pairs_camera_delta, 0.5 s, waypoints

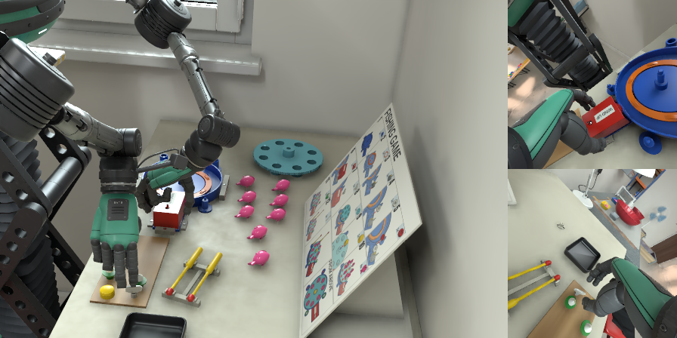R -215 176 1071, -6 86 51, 10 51 -85, 30, tips 15 25 125, 24 69 126, 6 70 125, -10 40 66, -22 39 60. L -177 78 1282, -5 86 51, 99 10 -7, 64, tips 15 -7 124, 24 -86 125, 7 -86 125, -10 -39 61, -21 -39 56. Base. Camera 1549, 5 -86 -51

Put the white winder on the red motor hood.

R: position x=+2 y=+6 z=+3 rotation rx=-0.2 ry=-4.1 rz=-2.5 grip=-2 thumb thumb_x=+0 thumb_y=+1 thumb_z=+0 index index_x=-1 index_y=-2 index_z=+0 middle middle_x=+0 middle_y=-2 middle_z=+0 ring ring_x=+0 ring_y=+0 ring_z=-1 little little_x=+0 little_y=+0 little_z=-1 | L: position x=+43 y=-70 z=+8 rotation rx=+0.7 ry=-16.4 rz=-9.5 grip=-1 thumb thumb_x=+0 thumb_y=+0 thumb_z=+0 index index_x=+0 index_y=+0 index_z=+0 middle middle_x=+0 middle_y=+1 middle_z=+0 ring ring_x=+0 ring_y=+0 ring_z=+4 little little_x=+0 little_y=+0 little_z=+3 | base forward=+0 left=+0 turn_left=+0.0
